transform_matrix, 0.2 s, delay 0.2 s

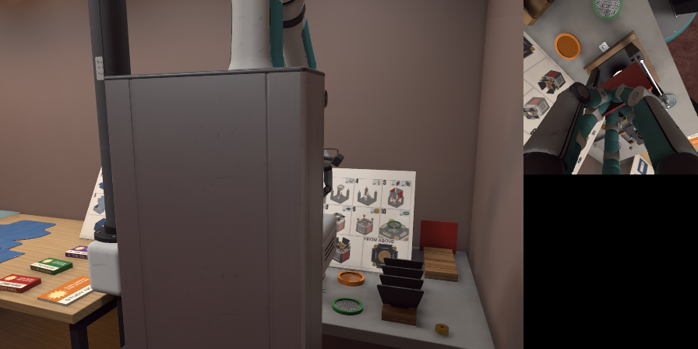R 388 2 1022, 0 0 -100, -1 100 0, 11, tips 0 -11 145, 10 -3 147, 8 13 147, -7 13 147, -8 -2 149. Base. Camera -557 -240 1262, 92 36 -17, 36 -93 -1
matrix: -1.000 -0.008 0.004 0.388 -0.008 1.000 -0.003 0.002 -0.004 -0.003 -1.000 1.022; gripper: 0.011; thumb: 0.000 -0.011 0.145; index: 0.010 -0.003 0.147; middle: 0.008 0.013 0.147; ring: -0.007 0.013 0.147; little: -0.008 -0.002 0.149
base: 0.000 0.000 0.000

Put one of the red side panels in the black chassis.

matrix: -1.000 0.013 0.022 0.389 0.012 0.999 -0.030 0.001 -0.022 -0.029 -0.999 1.015; gripper: 0.000; thumb: 0.000 -0.009 0.144; index: 0.006 0.000 0.144; middle: 0.006 0.008 0.144; ring: -0.006 0.008 0.144; little: -0.003 0.003 0.146
